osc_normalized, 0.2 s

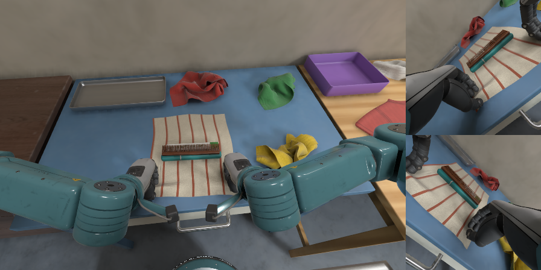R 358 -98 793, 0 0 -100, 100 0 0, 5, tips 16 40 120, 21 59 123, 4 62 123. L 362 101 795, -1 -1 -100, -100 1 1, 17, tips 15 -30 125, 21 -63 125, 4 -62 125. Base. Head -6 54. Camera 178 -7 1262, 58 -6 -81, -10 -99 0

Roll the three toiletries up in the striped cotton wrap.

[0.002, 0.000, 0.000, 0.000, 0.000, 0.000, 0.93, -0.002, -0.024, 0.014, 0.001, 0.008, 0.005, -0.001, -0.006, 0.001, 0.001, -0.001, 0.006, 0.000, 0.000, 0.000, 0.83, 0.000, -0.017, 0.001, 0.000, 0.022, 0.000, 0.000, 0.017, 0.000, 0.000, 0.000, 0.000, 0.000, 0.000]
